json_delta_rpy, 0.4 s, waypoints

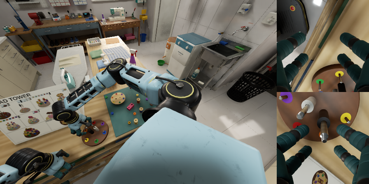R 477 -65 101, 1 0 -100, -24 97 0, 38, tips 19 -27 131, 19 27 131, -19 26 131, -19 -26 131. L 424 108 77, -1 0 -100, 99 -14 -1, 48, tips 19 32 131, 19 -32 131, -19 -32 131, -19 32 131. Base. Head -60 50. Camera 94 -66 684, 32 -55 -77, -86 -51 0

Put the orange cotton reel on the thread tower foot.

{"right": {"position": {"x": -14.7, "y": -38.8, "z": 70.4}, "rotation": {"roll": 0.0, "pitch": 0.3, "yaw": -0.5}, "thumb": {"thumb_x": 0.0, "thumb_y": -0.2, "thumb_z": 0.0}, "index": {"index_x": 0.0, "index_y": 0.3, "index_z": -0.1}, "middle": {"middle_x": 0.0, "middle_y": 1.3, "middle_z": -0.3}, "ring": {"ring_x": 0.0, "ring_y": -0.6, "ring_z": 0.1}}, "left": {"position": {"x": 0.0, "y": 0.3, "z": 0.0}, "rotation": {"roll": 0.0, "pitch": -0.3, "yaw": 0.0}, "index": {"index_x": 0.0, "index_y": -0.1, "index_z": 0.3}, "middle": {"middle_x": 0.0, "middle_y": -0.1, "middle_z": 0.4}, "ring": {"ring_x": 0.0, "ring_y": 0.6, "ring_z": 0.0}}, "head": {"pan": 0.1, "tilt": 0.0}}
